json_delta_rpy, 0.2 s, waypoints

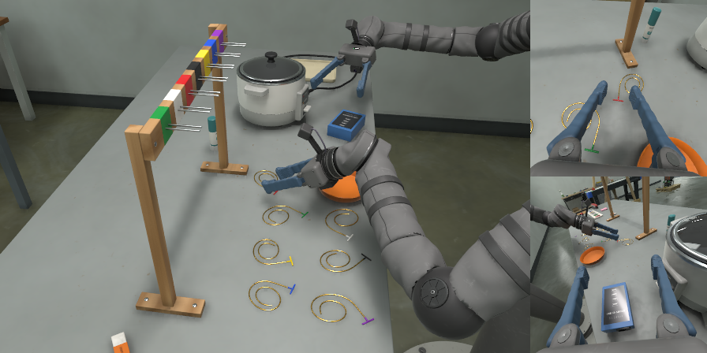R 561 -295 137, 21 92 -33, 97 -24 -8, 124. L 622 42 41, 80 -19 -57, -23 -97 0, 45. Camera 363 842 668, 27 -76 -59, -94 -33 -1

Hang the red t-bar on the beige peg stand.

{"left": {"position": {"x": 0.5, "y": -0.2, "z": -1.1}, "grip": 0.07}}
